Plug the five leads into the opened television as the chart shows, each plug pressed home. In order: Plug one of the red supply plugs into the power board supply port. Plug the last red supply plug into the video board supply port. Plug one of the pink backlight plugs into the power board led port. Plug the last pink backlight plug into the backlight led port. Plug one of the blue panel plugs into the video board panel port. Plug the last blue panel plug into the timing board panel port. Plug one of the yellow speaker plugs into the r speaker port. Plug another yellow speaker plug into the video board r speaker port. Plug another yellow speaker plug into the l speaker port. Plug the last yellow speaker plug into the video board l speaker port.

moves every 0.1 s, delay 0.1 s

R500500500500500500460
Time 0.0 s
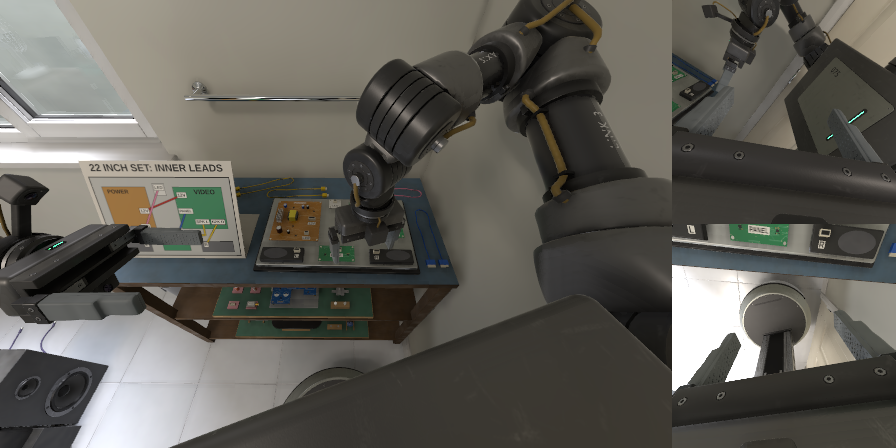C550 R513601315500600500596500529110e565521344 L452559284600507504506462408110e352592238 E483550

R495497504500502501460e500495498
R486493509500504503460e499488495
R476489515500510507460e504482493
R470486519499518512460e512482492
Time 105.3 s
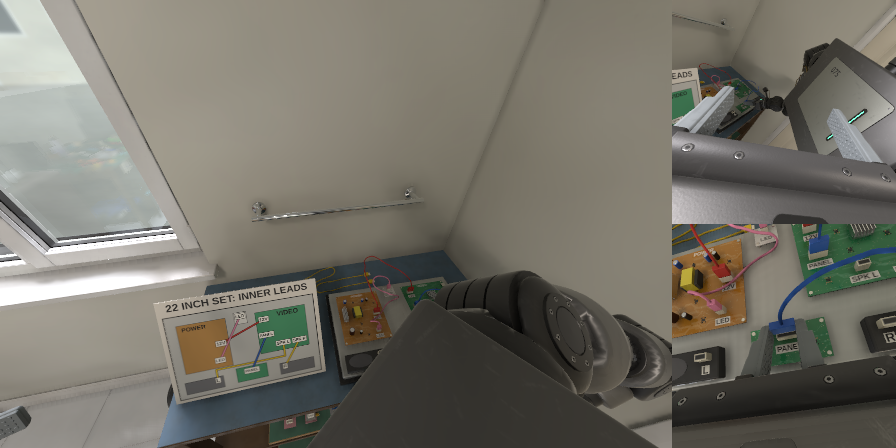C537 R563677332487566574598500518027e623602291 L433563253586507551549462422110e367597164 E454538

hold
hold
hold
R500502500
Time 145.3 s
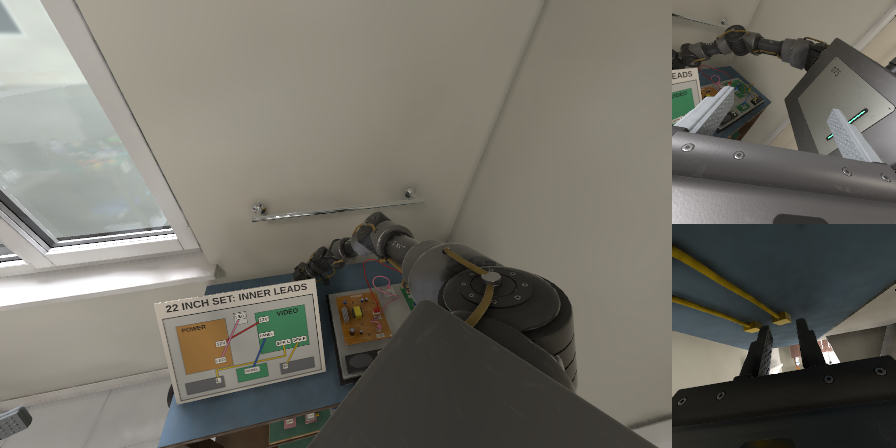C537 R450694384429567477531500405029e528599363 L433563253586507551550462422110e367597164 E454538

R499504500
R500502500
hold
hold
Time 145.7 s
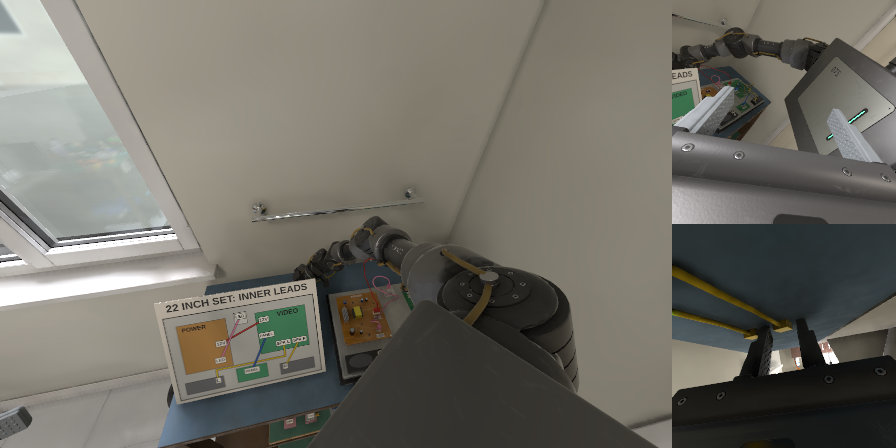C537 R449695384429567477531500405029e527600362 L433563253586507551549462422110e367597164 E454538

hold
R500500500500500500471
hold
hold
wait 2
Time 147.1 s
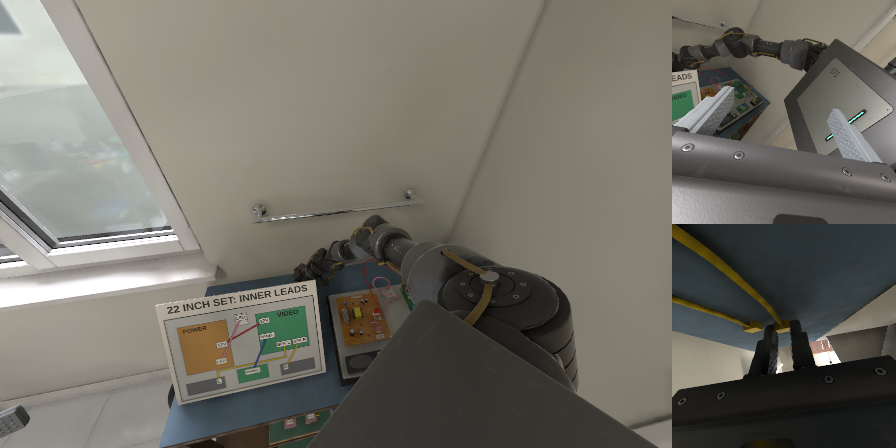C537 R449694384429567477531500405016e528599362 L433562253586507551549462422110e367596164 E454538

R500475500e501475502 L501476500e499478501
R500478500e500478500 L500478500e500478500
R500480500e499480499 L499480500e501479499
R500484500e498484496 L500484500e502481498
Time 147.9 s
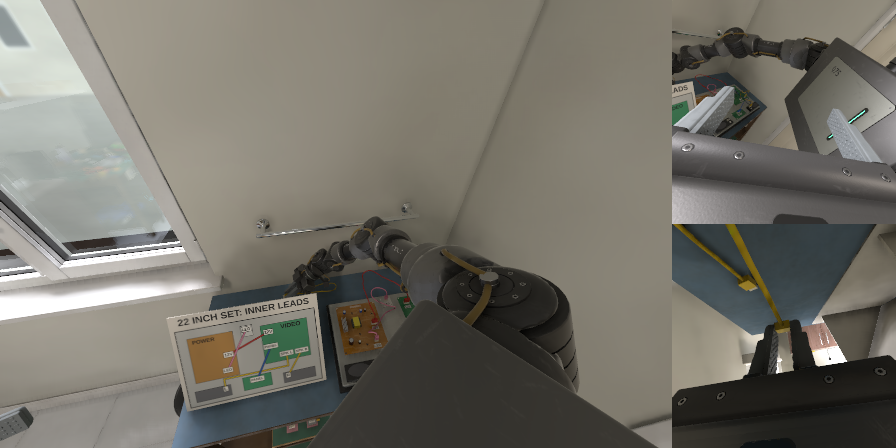C537 R449695384429567477531500405016e527601362 L433563253586507551549462422110e367597164 E454538

hold
hold
R509491496 L500499499
R518484493501501500500
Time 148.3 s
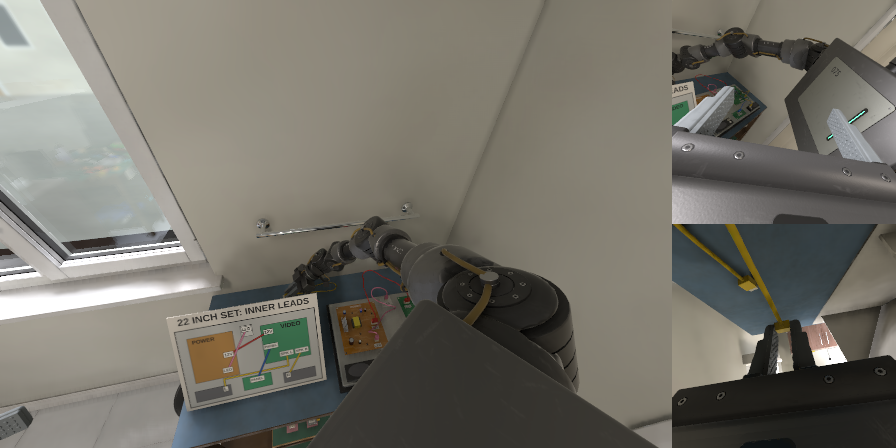C537 R450695384429567477531500405016e529599363 L433563253586507551549462422110e367597164 E454538

R530479488503502500500
R539479482505503500500
R548478477506506499500e563469509
R551478474505510499500
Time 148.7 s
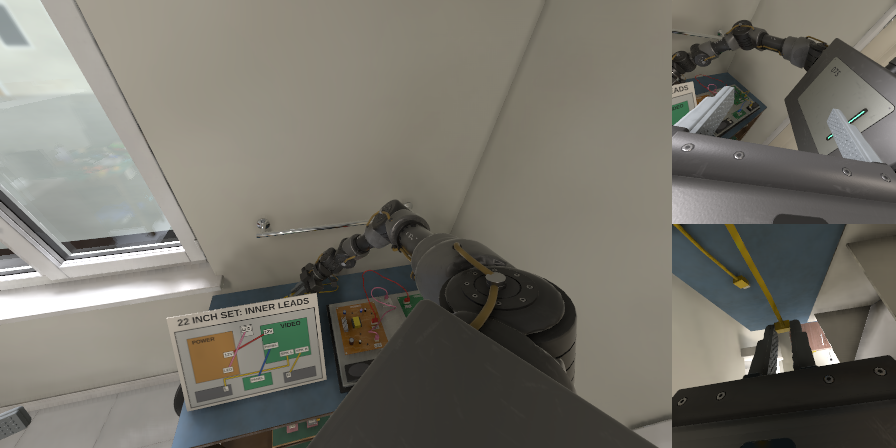C538 R462687378429568484527505404016e548586368 L433563253586507551549462422110e367597164 E454538

R553478472502517499500
R552481470497524499500
R550485470491531499500
R546487472486535501500
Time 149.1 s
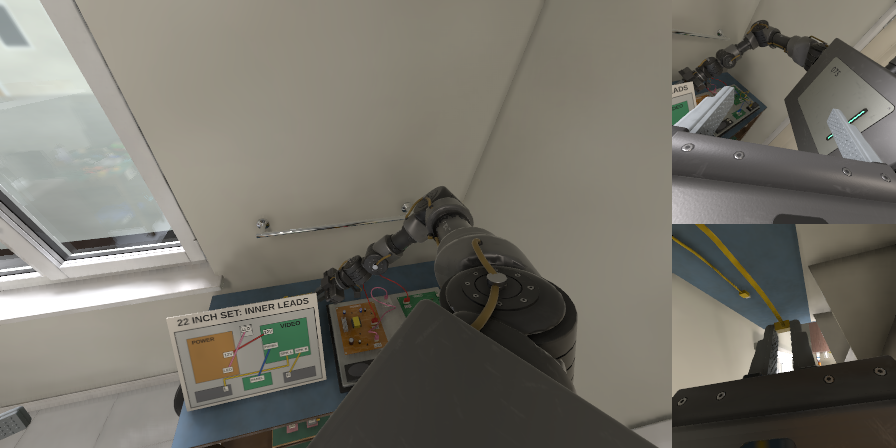C537 R483679367429570503501506400016e574580365 L432563253586507551549462422110e367597164 E454538

R540490474482539503500 L500500500
R536493477480540505500
R532495478478542507500e518505489
R528496480477542509500e511508491
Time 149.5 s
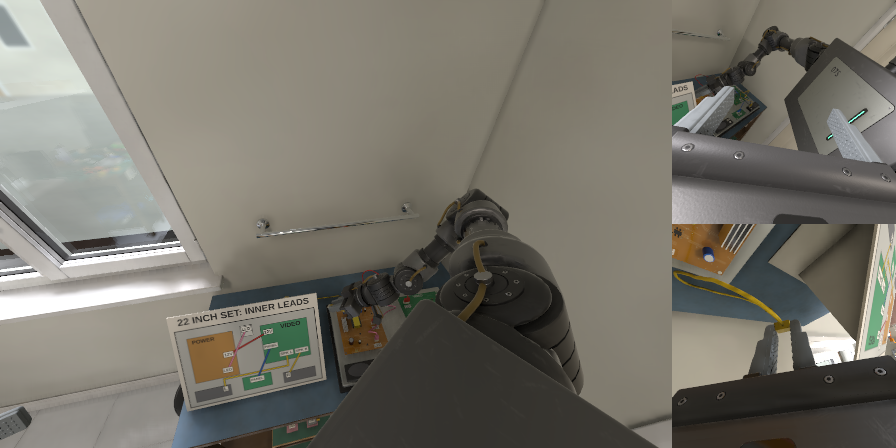C537 R499675357433571523450481415016e586580359 L433563253586507551549462422110e367597164 E454538

R525498481476543511500e507513492
R524499482477542512500e505517491
R522500483477542513500e502521491
R520501484477542515500e500525489
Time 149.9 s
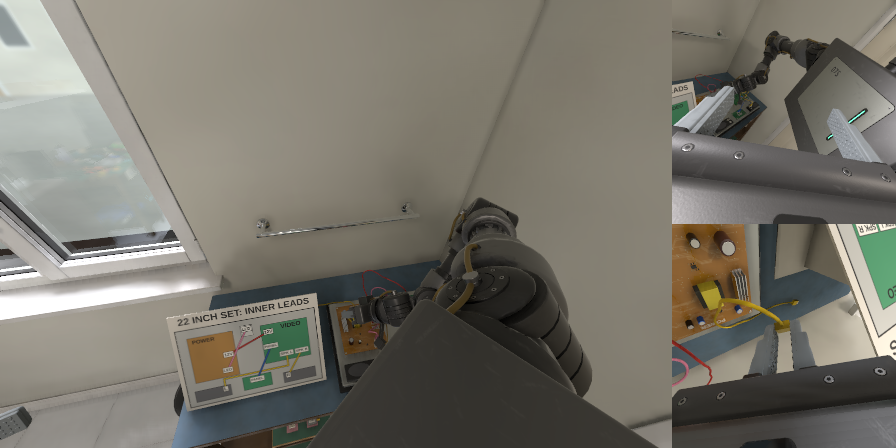C537 R509674350441571537420450467016e589586355 L433563253586507551549462422110e367597164 E454538

R519502485478543516500e498530488
R517502485479543517500e501533484
R516502485480543518500e508536476
R516503485480543519500e516536466
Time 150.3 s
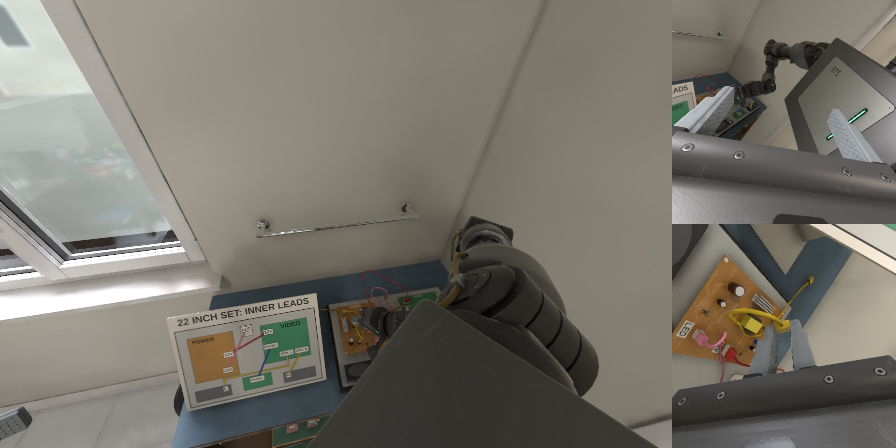C537 R517675343450572548433433532016e590598349 L433563253586507551549462422110e367597164 E454538

R516504486481543520500e520536459
R515504487483542520500e521535453
R513505487484542521500e521534446
R513506487485543522500e520532440
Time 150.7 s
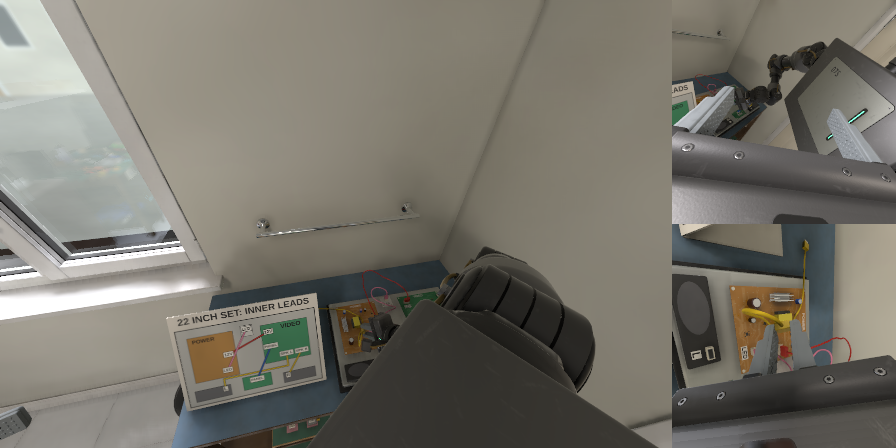C537 R523676338461574555486436575016e598611331 L433563253586507551549462422110e367597164 E454538

R513507486486544523500e518531434
R512507486487544523500e515529428
R511509486489543524500e512526422
R511510487490543524500e507521417
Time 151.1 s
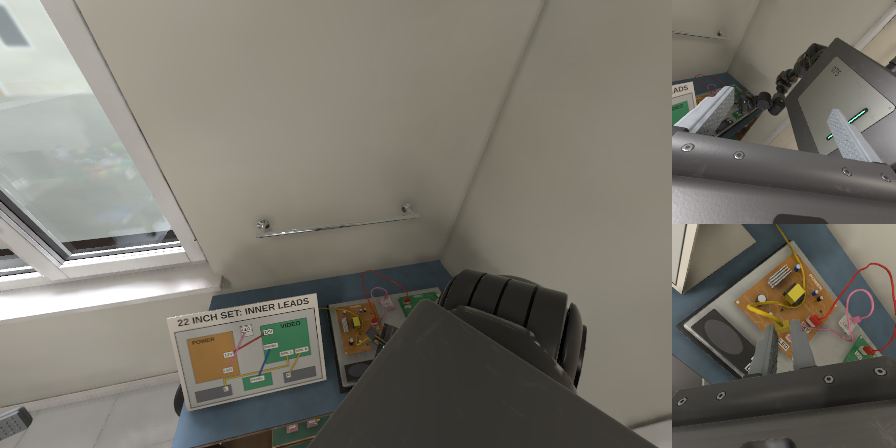C537 R528679332473575561552458575016e604622303 L433563253586507551549462422110e367597164 E454538

R510512487492541524500e501517417
R509514487493539523500e495513422
R507518488495532519500e491509436
R506520490497525515500e490505457
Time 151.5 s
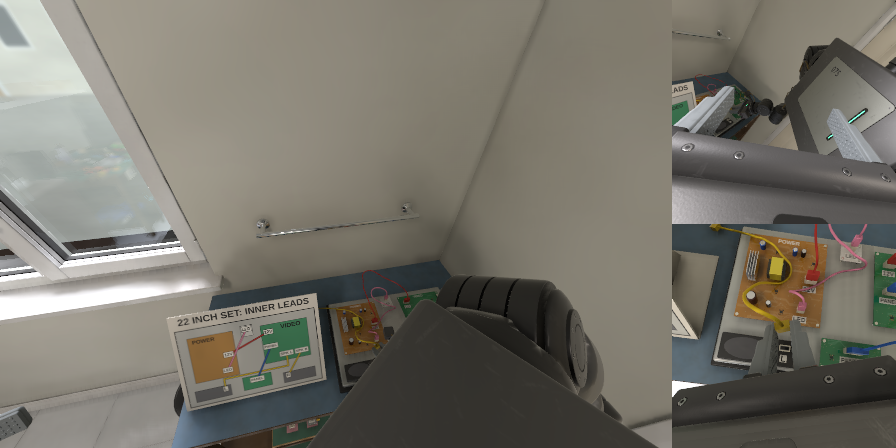C537 R532684327484575564593489535016e603628273 L433563253586507551549462422110e367597164 E454538

R504521493499515509500
R502520496499506504500
R500513498
hold
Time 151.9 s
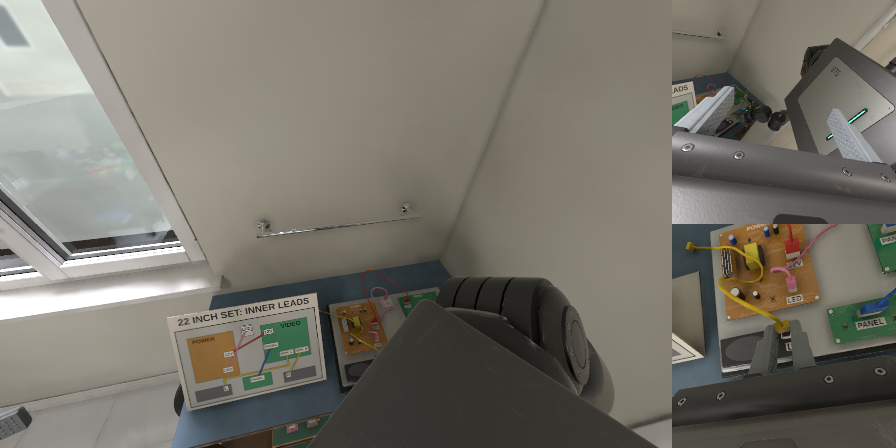C537 R534692325488575565598500517016e601629269 L433563253586507551549462422110e367597164 E454538

hold
R500500500
R500500500
hold
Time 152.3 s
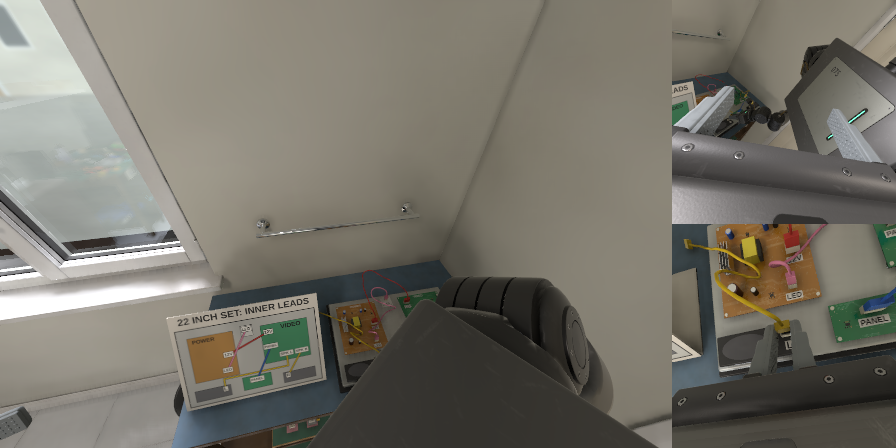C537 R534693324488575565598500518016e602629269 L433563253586507551549462422110e367597164 E454538

hold
hold
hold
hold
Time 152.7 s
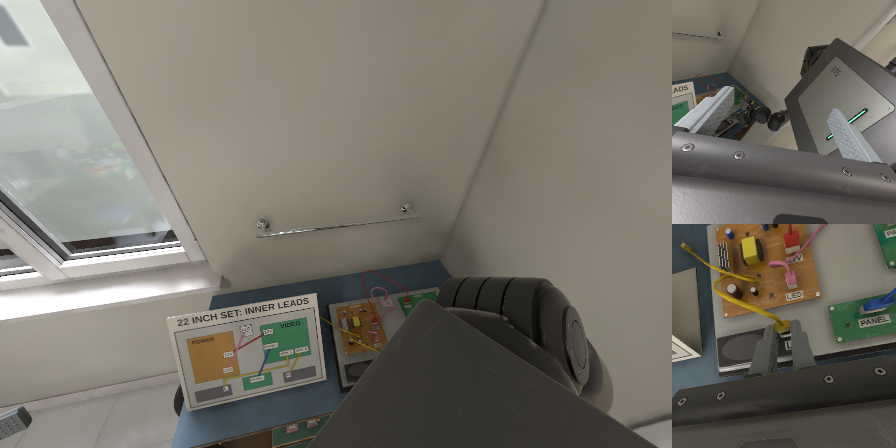C537 R533693324488575565598500518016e601629269 L433563253586507551549462422110e367597164 E454538

hold
hold
hold
hold
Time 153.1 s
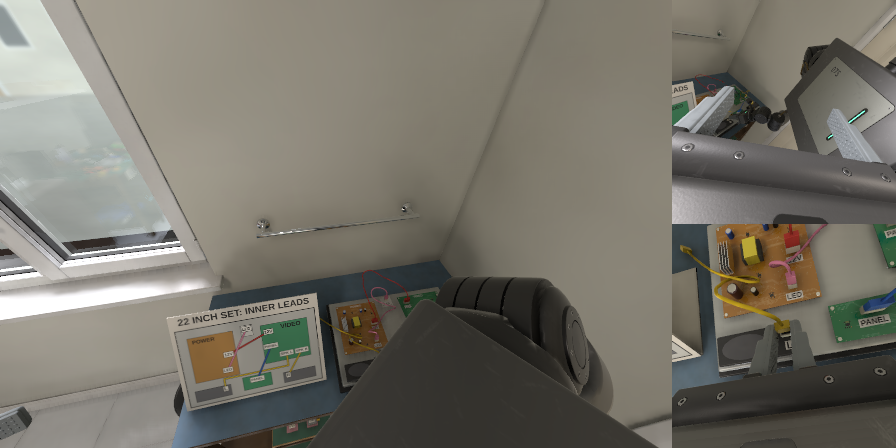C537 R534693324488575565598500518016e601629269 L433563253586507551549462422110e367597164 E454538

hold
hold
hold
hold
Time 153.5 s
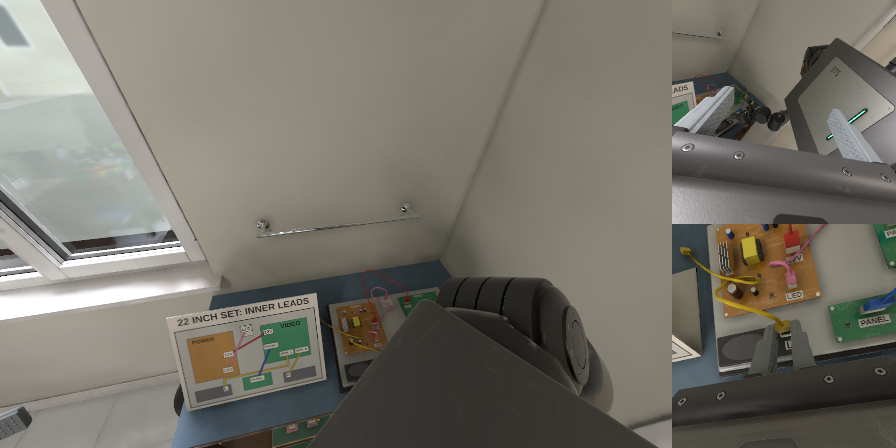C537 R534693324488575565598500518016e601629269 L433563253586507551549462422110e367597164 E454538

hold
hold
hold
hold
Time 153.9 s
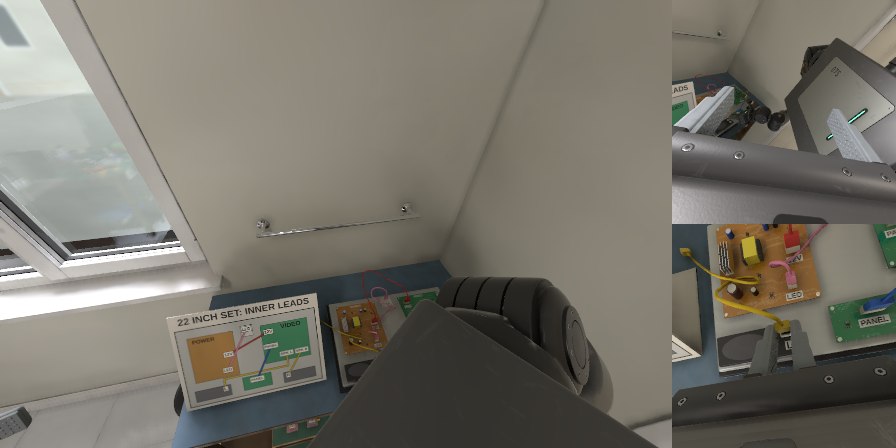C537 R534693324488575565598500518016e601629269 L433563253586507551549462422110e367597164 E454538

hold
hold
hold
hold
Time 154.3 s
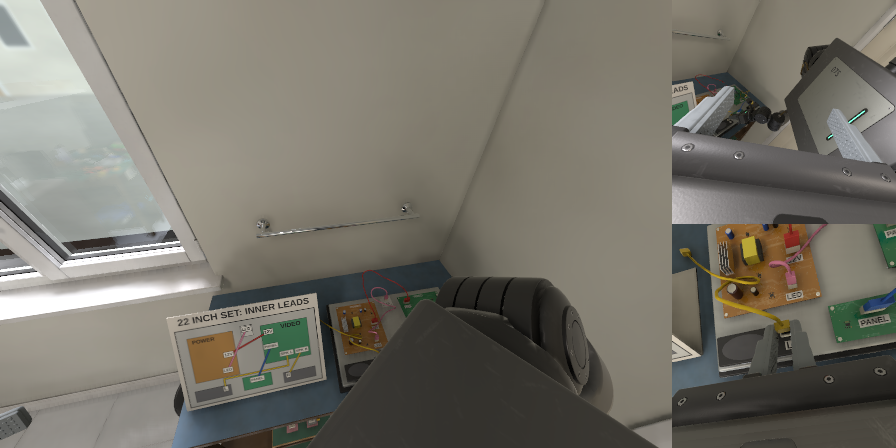C537 R534693324488575565598500518016e601629269 L433563253586507551549462422110e367597164 E454538

R500502500501501501500
R500504500
R500505500
R500505500
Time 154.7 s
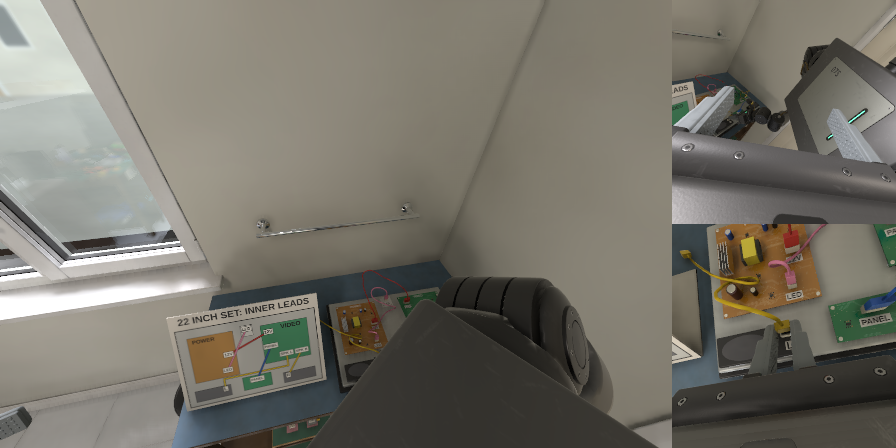C537 R534694324488574566599501517016e601629269 L433563253586507551549462422110e367597164 E454538

R500506500
R500506500
R500507500
R500507500
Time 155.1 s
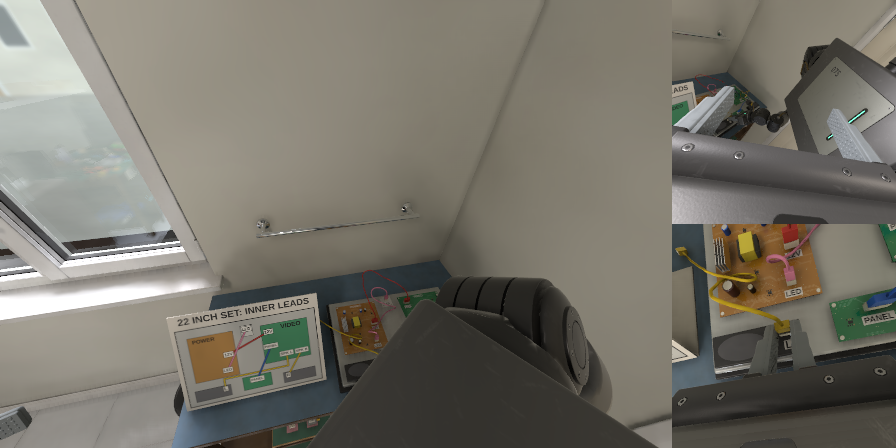C537 R534696324488574566599501517016e601629269 L433563253586507551549462422110e367597164 E454538

R500508500
R500509500
R500508500
hold
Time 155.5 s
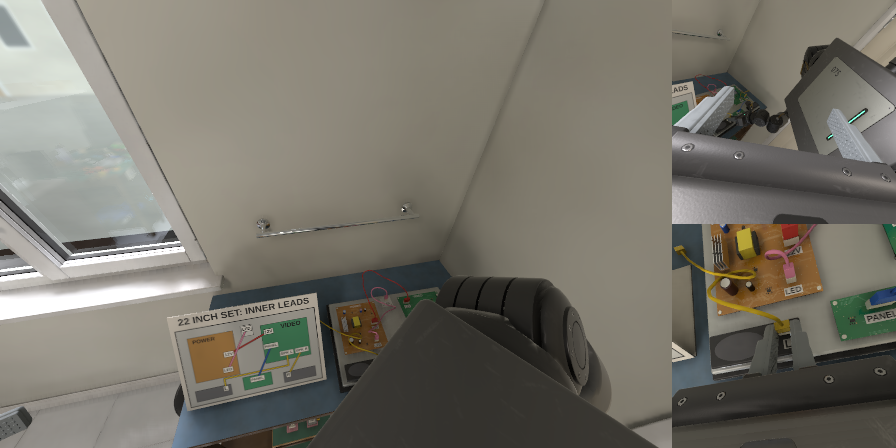C537 R534698325488573567599501517016e601629270 L433563253586507551549462422110e367597164 E454538

R500503500
R500501500
R500500500
R500499500
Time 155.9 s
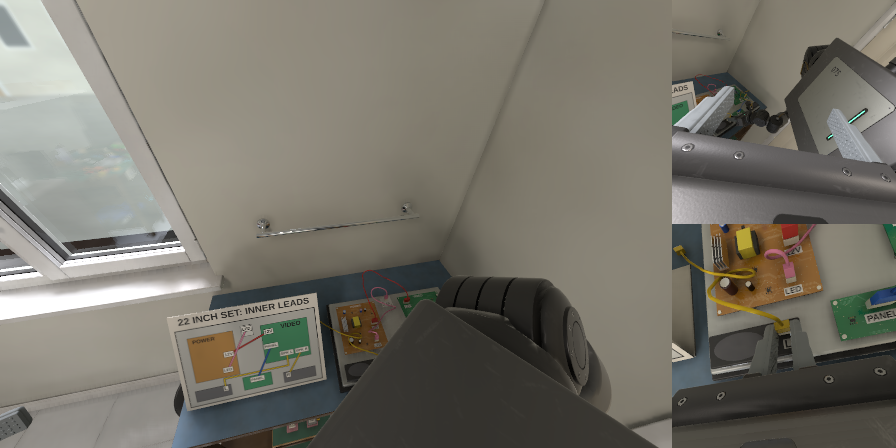C537 R534698324488574566599501517016e601629269 L433563253586507551549462422110e367597164 E454538

hold
hold
hold
R500499500500500500515
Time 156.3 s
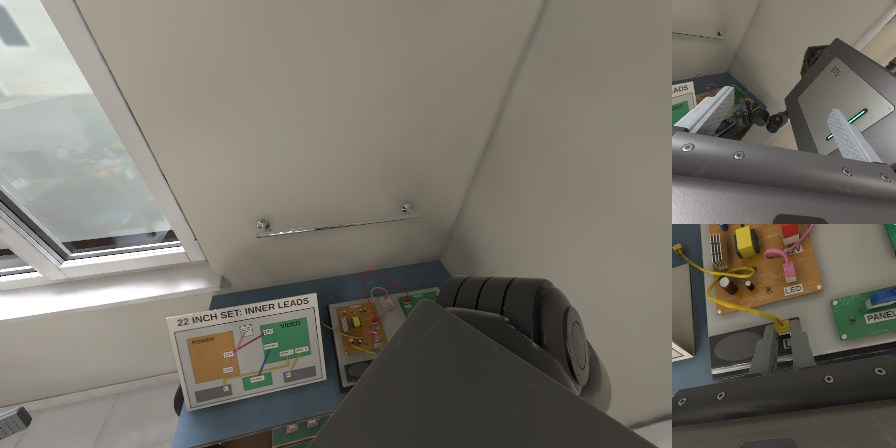C537 R533698324488574566599501517016e601629269 L433563253586507551549462422110e367597164 E454538

R500499500500500500513
hold
hold
hold
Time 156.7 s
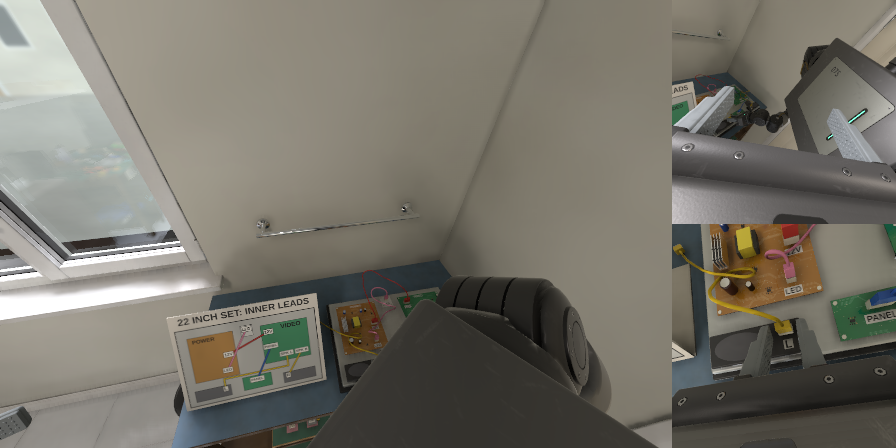C537 R533697324488574566599501517029e601629269 L433563253586507551549462422110e367597164 E454538

R501494495
R503485487
R503475480
R503467477e503489462
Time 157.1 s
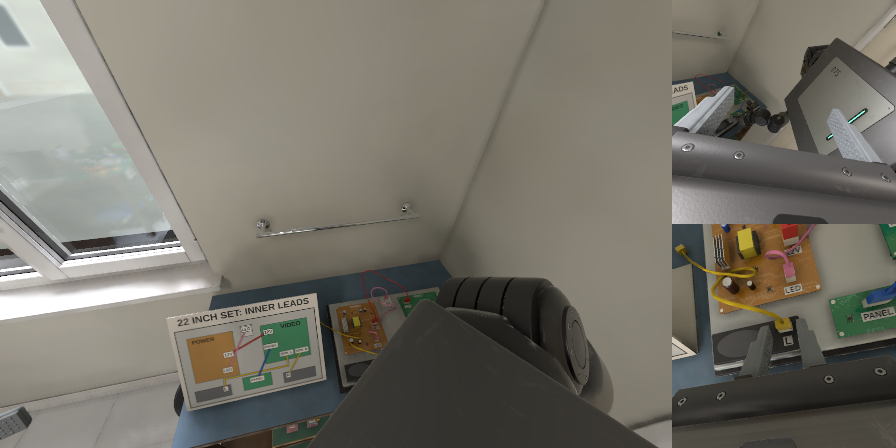C538 R534693321488575566599501517029e602627264 L433563253586507551549462422110e367597164 E454538

R498464492503491497500e506488474
R492465513506480492500e513489504
R487474529510469487500
R484483533512463484500
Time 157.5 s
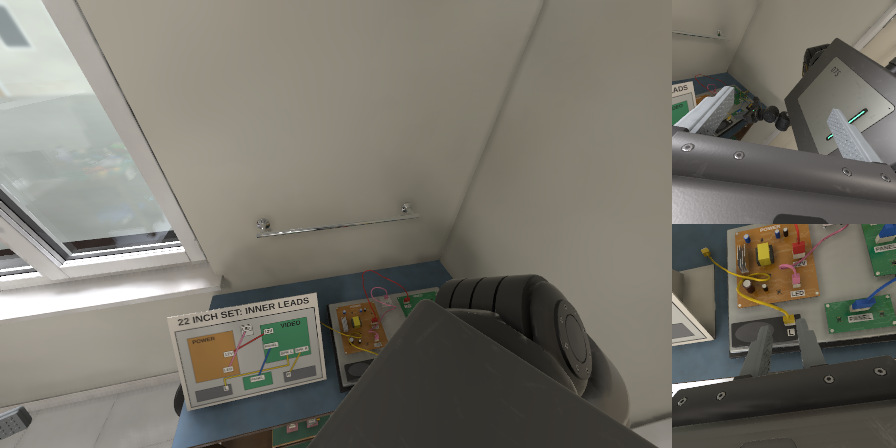C537 R532679323479571567591490539029e607623264 L433563253586507551549462422110e367597165 E454538

R484491530514460481500
R483494527516460480500
R483496524518461479500
R483497523519462479500
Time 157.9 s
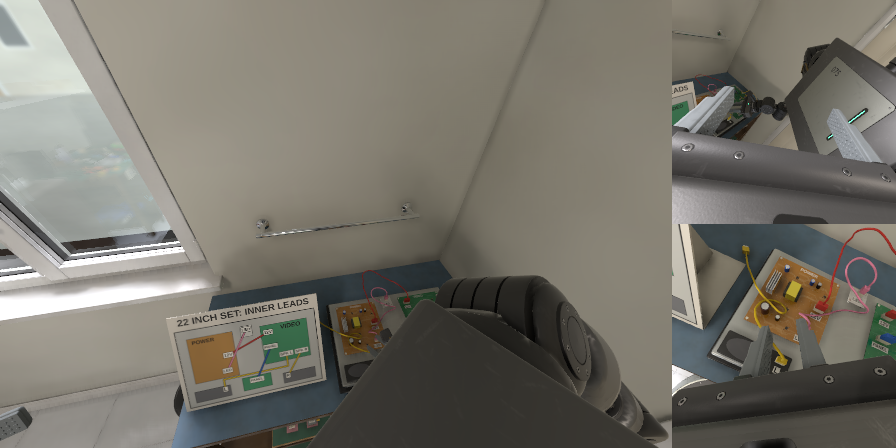C538 R526676332463566565557461572029e613618286 L433563253586507551550462422110e367597164 E454538

R483498523519462478500
R483500523520462477500
R483501522521463477500
R483502521522463477500e494484547
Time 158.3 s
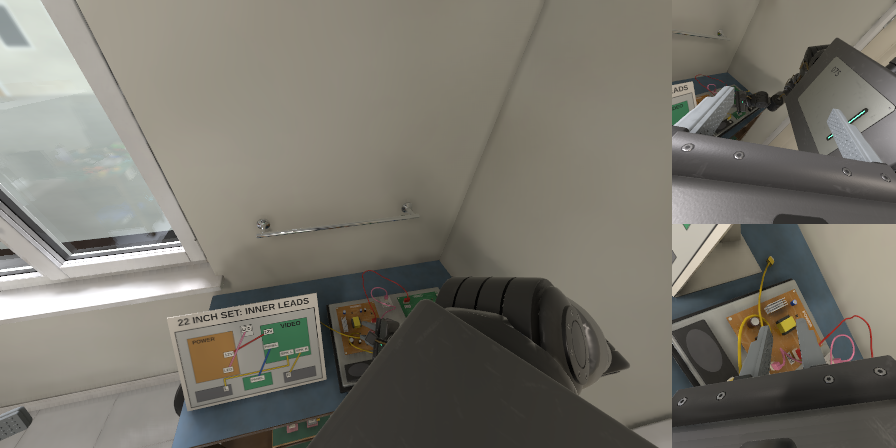C537 R519676341450562560500431572029e613612305 L433563253586507551550462422110e367597164 E454538

R482502520522463477500
R482503520523463476500
R482505519523464476500
R482506519523464477500
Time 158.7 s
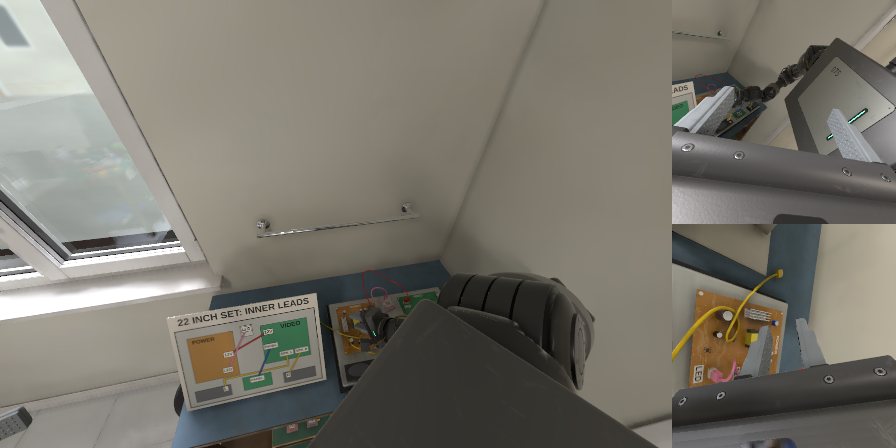C537 R512677350442562552446422533029e609606322 L433563253586507551550462422110e367597164 E454538

R481506518522463478500
R481507518522463477500
R481509517522463478500
R480510517521462479500
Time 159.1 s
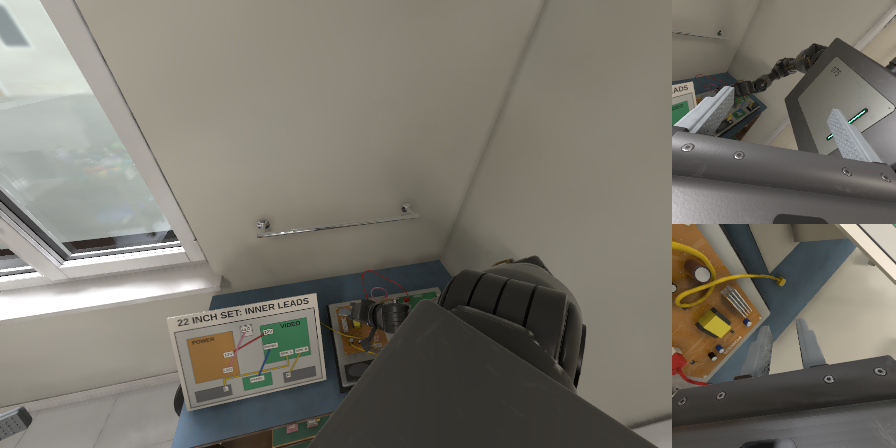C537 R503681358438567541421447469029e603603333 L433563253586507551550462422110e367597164 E454538

R479512516520461480500
R478513516520461480500
R478516514518463482500
R479517513515466485500
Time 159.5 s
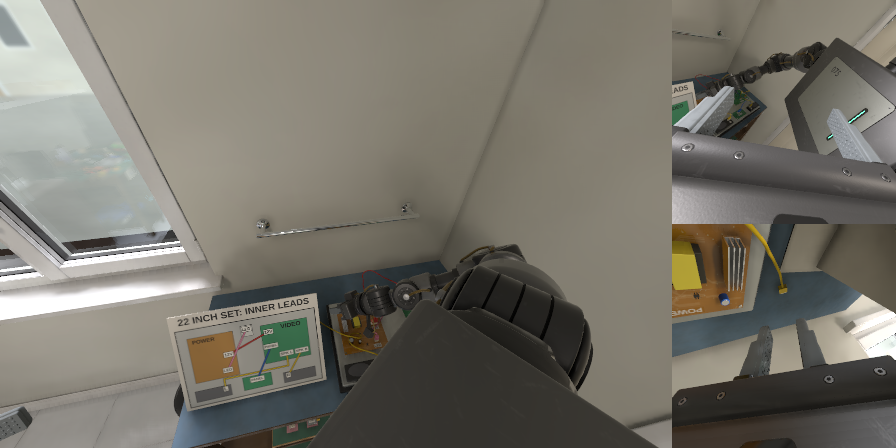C537 R496685364439574529437478425029e594604342 L433563253586507551550462422110e367597164 E454538

R480519511512471488500
R481520510509477491500
R485520506505486494500
R490517504
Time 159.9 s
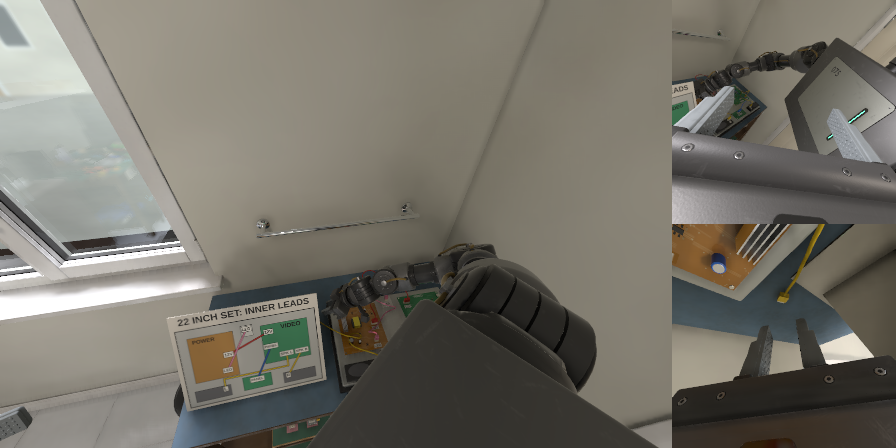C537 R488693368442579519468499405029e583609346 L433563253586507551550462422110e367597164 E454538

R495511502500498499500
R499505501
hold
hold
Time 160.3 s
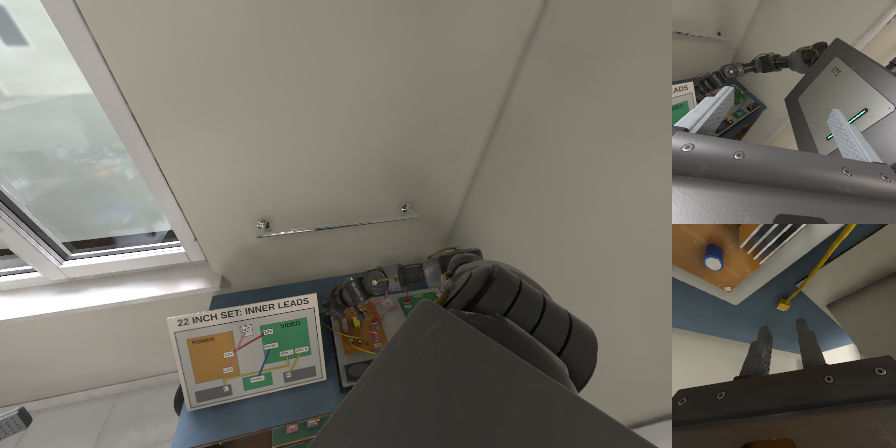C537 R486697369443580517471500404029e580611345 L433563253586507551550462422110e367597164 E454538

hold
R495503501499504501497
R490505503499508502500
R488507503498512503500
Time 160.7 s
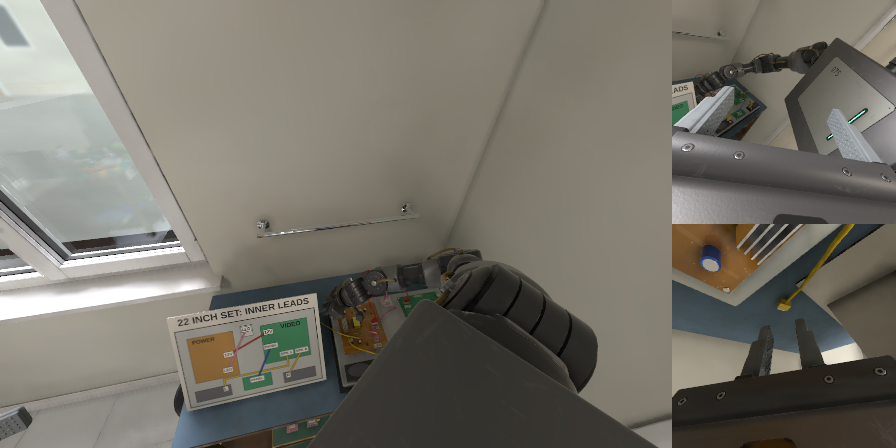C537 R484698369442580519467499406026e579613345 L433563253586507551550462422110e367597164 E454538

R490507504497514503500
R491507503497516504500
R492507504497518504500
R491509503497518505500
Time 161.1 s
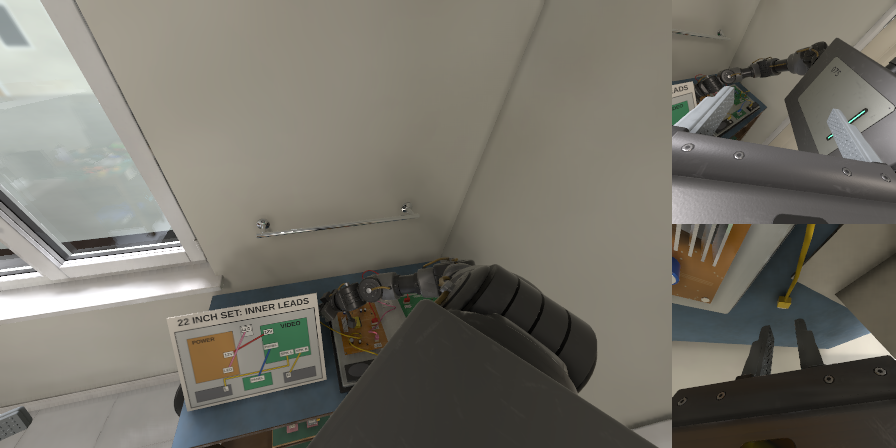C537 R480701371444577530445492417026e576619341 L433563253586507551549462422110e367597164 E454538

R491510504497517505500
R492513503497514505500
R492514503498511504500
R493515502499507502500
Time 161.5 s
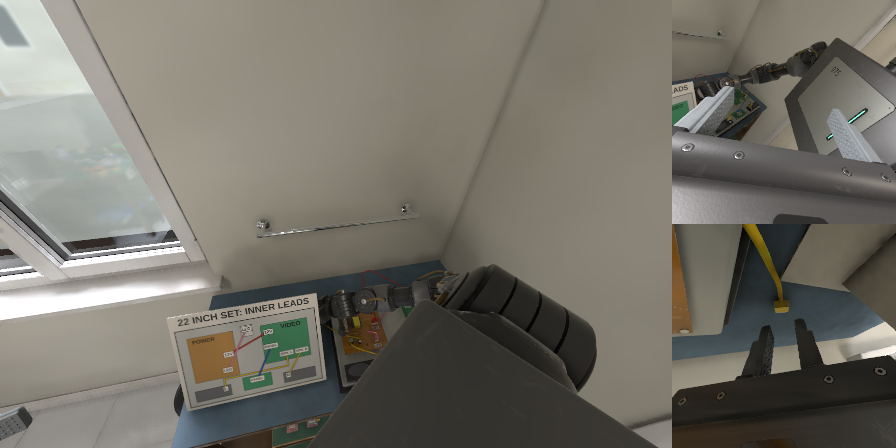C537 R477706372445575536432485428026e572626335 L433563253586507551549462422110e367597164 E454538

R495514501
R497512501
R498510500
hold
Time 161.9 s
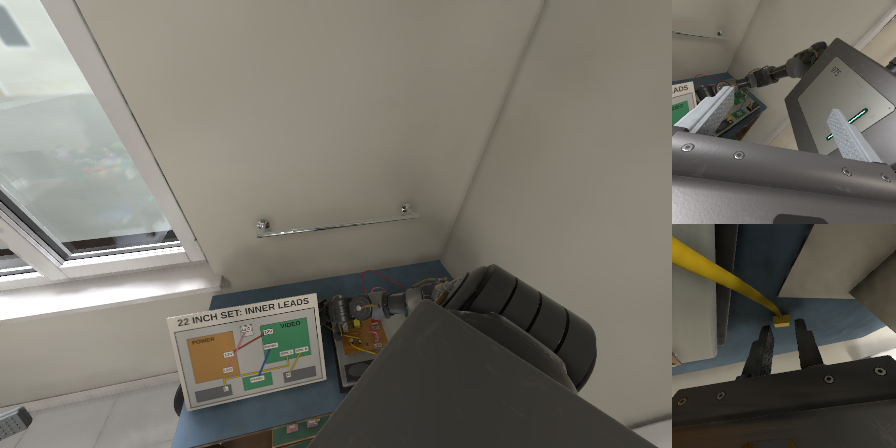C537 R475711373446575538430485430026e569629333 L433563253586507551550462422110e367597164 E454538

hold
hold
R501500500500500500474
hold
hold
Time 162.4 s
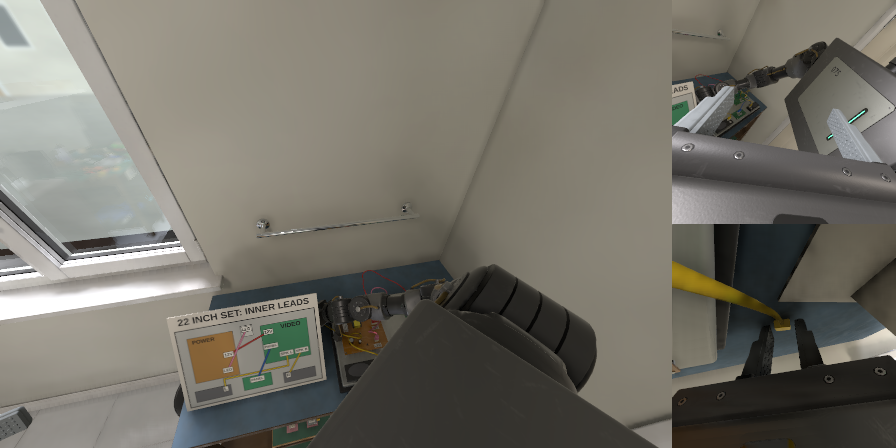C537 R475711373446575538430485430017e568629333 L433563253586507551549462422110e367597164 E454538

hold
R500498500
R502489501
R505477503
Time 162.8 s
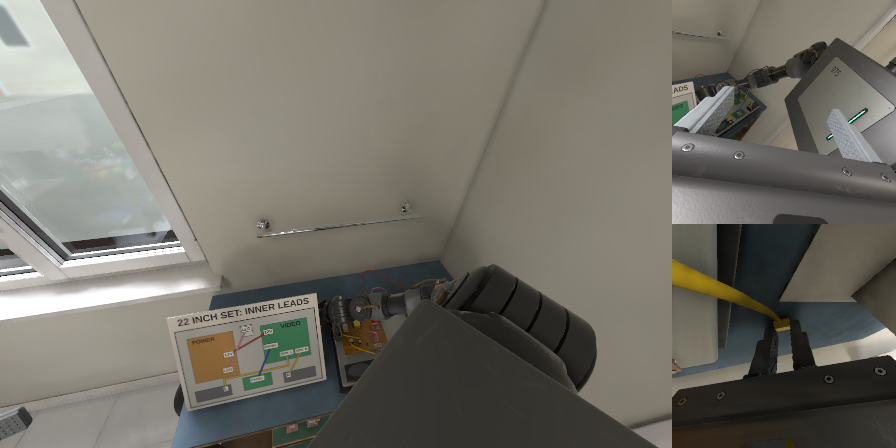C537 R476710373446575538430485430016e569628334 L433563253586507551549462422110e367597164 E454538

R513467507499501501500
R522462510498503502500
R533460513494508504500
R541460515489513506500
